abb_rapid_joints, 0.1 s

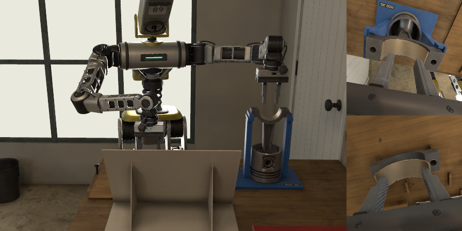R joints 61 20 -70 89 -117 98 -107, 448 -59 115, -1 0 -100, -17 -98 1, 58. L joints 96 53 -79 69 88 -106 6, 515 390 325, 0 0 -100, -17 -98 0, 34. Torso joints 476. Base. Camera 1928 -198 737, -94 15 -30, 15 99 0
T_ROB_R: MoveAbsJ [60.7,19.8,-70.4,89.3,-117.4,98.0,-107.1], vmax, fine, tool0;
T_ROB_R: g_MoveTo 57.6;
T_ROB_L: MoveAbsJ [96.0,52.8,-78.7,68.9,87.6,-106.5,6.0], vmax, fine, tool0;
T_ROB_L: g_MoveTo 34.0;
Set_torso [476.1];
Set_base [0.0,0.0,0.0];

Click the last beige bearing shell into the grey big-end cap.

T_ROB_R: MoveAbsJ [59.8,20.4,-70.9,89.9,-118.2,96.7,-106.9], vmax, fine, tool0;
T_ROB_R: g_MoveTo 59.9;
